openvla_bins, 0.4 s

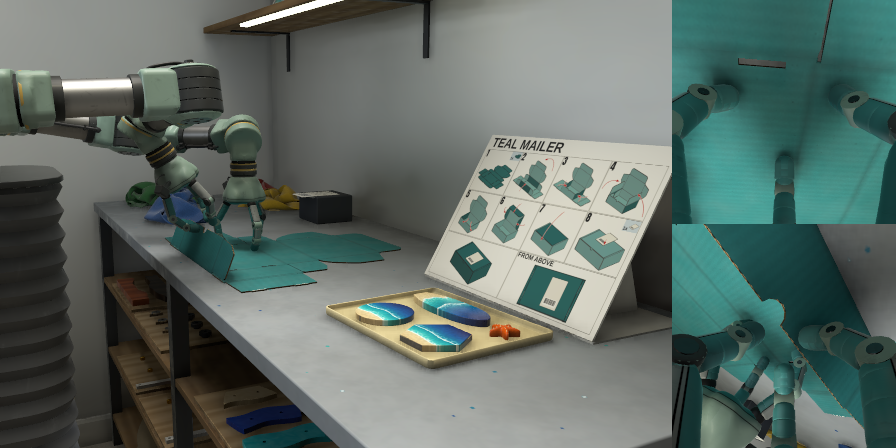R -281 -6 1465, 46 82 34, -73 14 67, 32, tips 0 -25 147, 18 11 145, -22 13 146. L -206 39 1563, 0 99 17, 47 -15 87, 76, tips 0 46 147, 40 -23 147, -40 -23 147. Base. Camera 330, 0 -98 -18

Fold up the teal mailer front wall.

138 134 134 128 128 128 52 128 128 128 130 129 129 128 128 128 128 128 128 128 128 128 142 128 128 127 128 128 128 128 128 128 128 128 128
